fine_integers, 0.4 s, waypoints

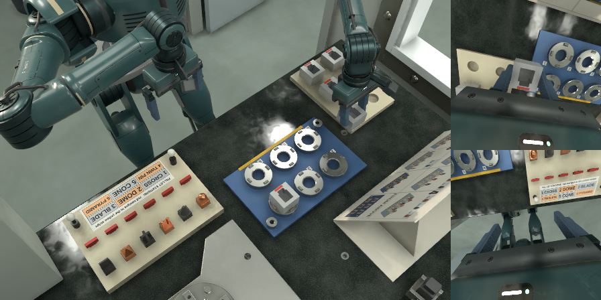R 333 -117 256, 0 0 -100, 0 -100 0, 110. L 577 238 112, 17 -1 -99, -8 -100 0, 51. Base. Camera 904 -463 1085, -41 34 -85, 67 74 -2
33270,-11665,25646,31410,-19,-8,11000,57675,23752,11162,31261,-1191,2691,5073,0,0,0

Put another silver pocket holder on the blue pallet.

33251,-11683,25648,31419,-19,-7,11000,60771,7524,11134,31237,-1198,2723,4079,-25,-1,0
